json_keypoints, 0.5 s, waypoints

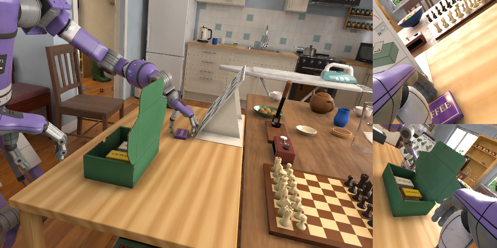R 462 -284 913, 18 20 -96, 64 72 27, 52, tips 15 13 125, 21 80 125, 4 80 125, -13 81 122. L 629 270 799, 0 0 -100, -99 -14 0, 65, tips 15 -6 125, 21 -87 126, 4 -87 126, -12 -88 122. Base. Camera 879 -705 1230, -22 91 -36, 96 27 11
{"right": {"points": [440.5, -307.7, 1028.7, 438.7, -309.8, 903.4, 484.5, -257.8, 922.5], "thumb": [15.0, 13.2, 124.7], "index": [21.1, 80.1, 125.2], "middle": [4.2, 80.1, 125.3], "ring": [-12.5, 80.8, 121.8]}, "left": {"points": [628.7, 269.9, 919.1, 586.8, 263.7, 799.0, 671.4, 275.3, 799.3], "thumb": [15.3, -6.5, 124.6], "index": [21.2, -87.0, 125.5], "middle": [4.3, -86.7, 125.5], "ring": [-12.4, -87.9, 121.9]}, "base": [0.0, 0.0, 0.000]}

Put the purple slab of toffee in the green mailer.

{"right": {"points": [440.4, -307.7, 1028.8, 438.6, -309.8, 903.5, 484.4, -257.8, 922.7], "thumb": [15.1, 13.1, 124.7], "index": [21.1, 79.9, 125.1], "middle": [4.1, 79.4, 125.3], "ring": [-12.5, 80.4, 121.8]}, "left": {"points": [628.3, 269.6, 916.4, 594.3, 264.6, 796.2, 663.5, 274.0, 796.5], "thumb": [15.4, -14.4, 124.6], "index": [21.1, -78.5, 125.5], "middle": [4.3, -78.5, 125.6], "ring": [-12.4, -79.5, 121.9]}, "base": [0.0, -0.2, 0.000]}
